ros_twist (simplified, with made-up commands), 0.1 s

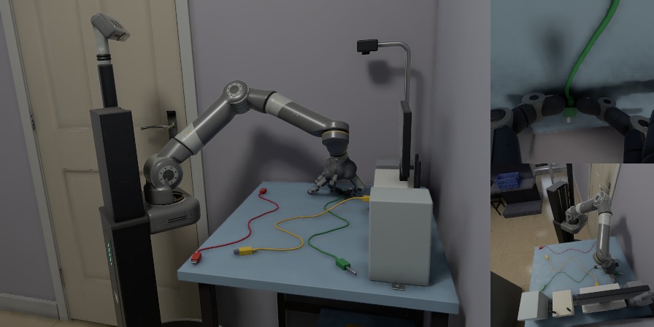R 650 -290 8, 37 27 -89, -48 87 6, 13, tips 0 -21 158, 30 121 160, 0 15 160, -30 119 162. Camera -352 -1401 505, 46 86 -24, 87 -48 -6

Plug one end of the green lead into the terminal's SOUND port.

twist: {linear: {x: -0.003, y: 0.000, z: -0.004}, angular: {x: 0.00, y: 0.00, z: 0.00}}
gripper: {position: 0.000}
thumb: {thumb_x: 0.000, thumb_y: 0.011, thumb_z: -0.005}
index: {index_x: 0.000, index_y: -0.021, index_z: 0.018}
middle: {middle_x: 0.000, middle_y: 0.000, middle_z: 0.000}
ring: {ring_x: 0.000, ring_y: -0.025, ring_z: 0.019}
